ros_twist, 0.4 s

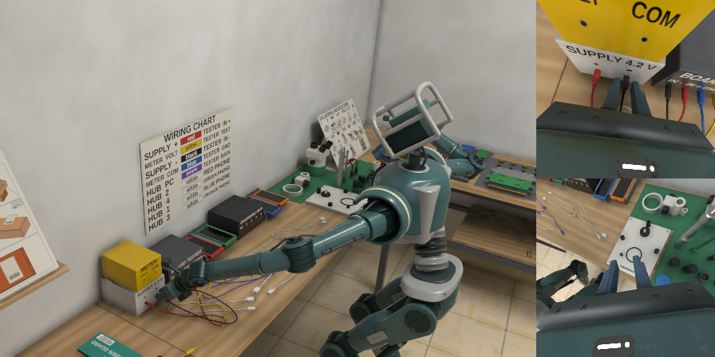R 292 -390 259, 54 39 -74, 59 -81 -1, 26. L 579 625 39, 73 -1 -69, -1 -100 0, 20. Base. Camera -372 1606 1087, 46 -78 -43, -85 -53 4

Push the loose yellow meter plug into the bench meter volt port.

right_twist: {linear: {x: 0.000, y: 0.000, z: 0.000}, angular: {x: 0.00, y: 0.00, z: 0.00}}
right_gripper: {position: 0.026}
left_twist: {linear: {x: -0.024, y: -0.001, z: 0.043}, angular: {x: 0.00, y: 0.03, z: 0.00}}
left_gripper: {position: 0.020}
cmd_vel: {linear: {x: 0.000, y: 0.000}, angular: {z: 0.000}}
